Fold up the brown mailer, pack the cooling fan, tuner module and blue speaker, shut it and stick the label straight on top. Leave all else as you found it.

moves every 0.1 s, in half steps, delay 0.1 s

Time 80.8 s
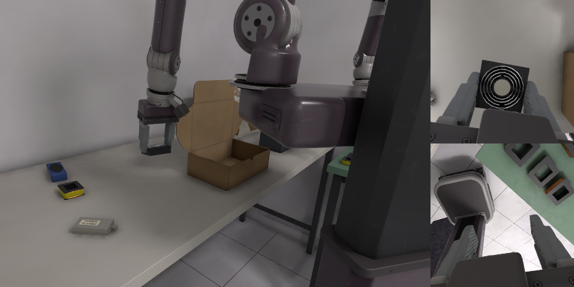C518 R633556488504599484596500527072e625435471 L467567424490599513581500558059e488443408

L597504527484492485500
L595506544484490485500
L593506552487490489500
L591504559501490498500
L589504563513490510500
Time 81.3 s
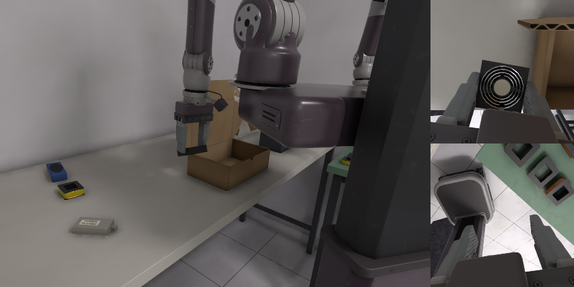C518 R633556489504599484596500527072e625435471 L491568432499600499576502565059e497441425

L586502564521488517500
Re500500500 L586502566523488518500e596534448
Re502502501 L582504571522490515500e574536471
Re499502502 L580506575521490517500e562538490
Re500500500 L580506575521488517500e562536507
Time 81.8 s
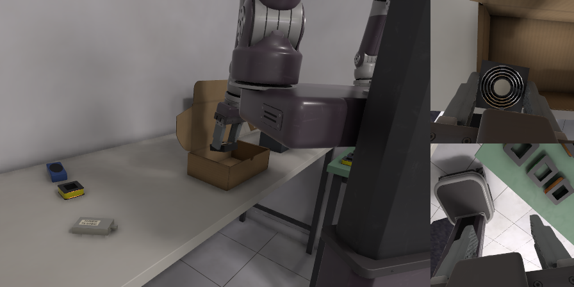C518 R633556488504599484596500527072e625435471 L511569447485598511569503572059e523449417

L576502569520490514500e558530523
L550500543513494510500
L520498514
hold
hold
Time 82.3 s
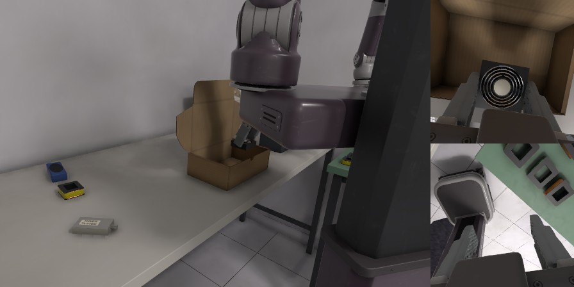C518 R633556489504599484596500527072e625435471 L527571464470593523563501578059e535455420

hold
hold
L498500499
hold
hold
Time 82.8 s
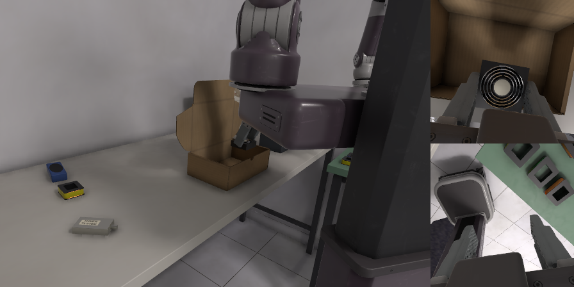C518 R633556489504599484596500527072e625435471 L527571464471593523563501578059e535455420

hold
Re499500502 L488540497e501530520
Re499500504 L482580497502498501500e503560542
Re499500504 L486598497e506578545
Re499500502 L494594498503500499500e507578537
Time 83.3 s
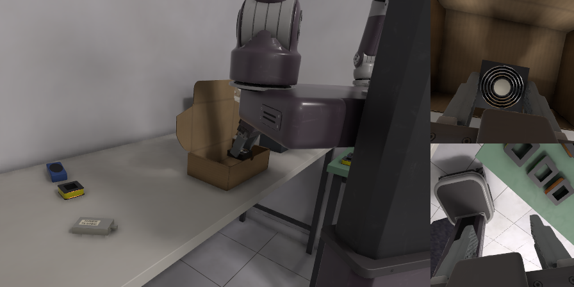C518 R633556488504599484596500527072e625435471 L525579463470593522562501578059e535461425

Re500500500 L499570497e505562526
L499542497e504538517
L499518497e501518509
Le501506503
hold
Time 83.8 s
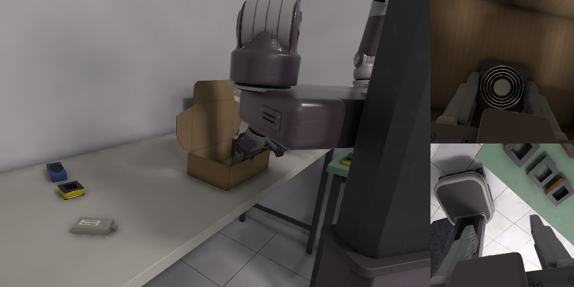C518 R633556488504599484596500527072e625435471 L524595463470593523562500578059e537475431

hold
L499502497500500500512
hold
hold
hold
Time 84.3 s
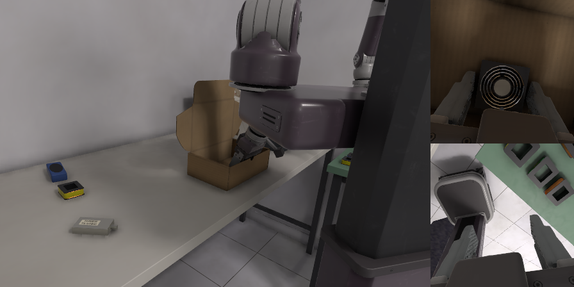C518 R633556489504599484596500527072e625435471 L524596463470593523562501578071e537475432

L499490497
L499452497
Re500500500 L499410497e497414492
Re500500500 L499392497e495396490
Re500500500 L493398491498500499500e491402486
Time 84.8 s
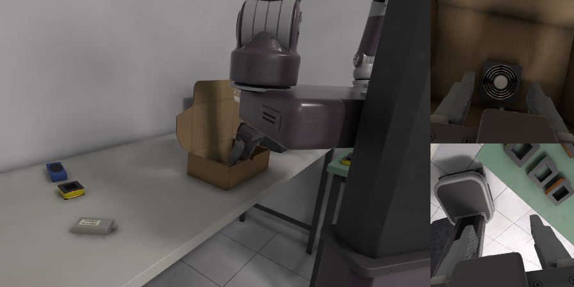C518 R633556489504599484596500527072e625435471 L524586463470593524562500578071e537466430

L473424470490500494500
L450454446479500487500
L434478429474500485500
L425492419470502484500
L423496412470502484500
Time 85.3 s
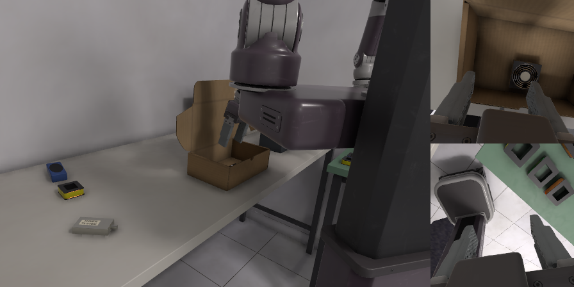C518 R633556489504599484596500527072e625435471 L514568452480597511564505577071e527446427

L421496411468502483500
L420498413468502483500
L418500414471502482500
L416500418484504485500
L414500419495506490500
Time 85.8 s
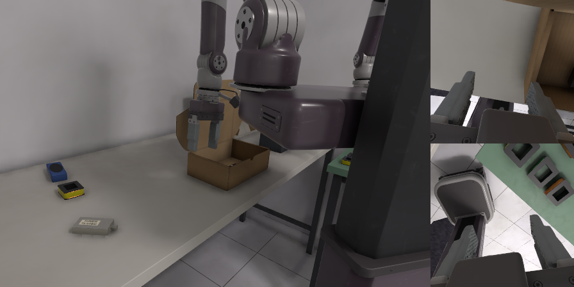C518 R633556489504599484596500527072e625435471 L496567432496599487567512573071e500441437

L412498422501508492500
L414498429503508493500
L432500449502506494500
L452500468501504496500
L464500477499504497500
